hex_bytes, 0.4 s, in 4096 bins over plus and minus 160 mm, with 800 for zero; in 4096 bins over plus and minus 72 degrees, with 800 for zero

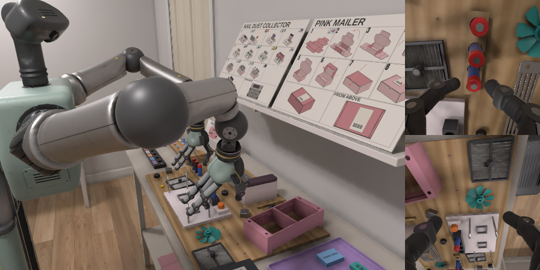R 36 440 743, -9 97 23, -93 1 -37, 76, tips 0 -48 145, 23 103 129, 0 46 146, -23 100 131. L -37 533 1196, 0 100 0, 93 0 37, 30, tips 0 25 145, 23 -102 129, 0 -23 146, -23 -102 129. Base. Camera 614, -1 32 95, 100 4 0

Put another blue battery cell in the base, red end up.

8008008008008008006618008008008008008008008008008008008008027FE864800800800C27800800800800800800800800800800800800800800800
